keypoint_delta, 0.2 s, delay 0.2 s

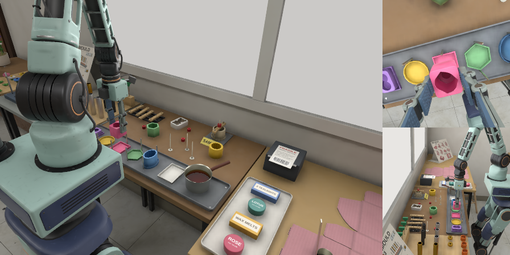R -270 518 864, 0 100 0, 83 0 -56, 46. Base. Camera 634, 1 52 86, 100 -3 0

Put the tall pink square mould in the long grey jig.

R499540500506501496498501501 B500500500
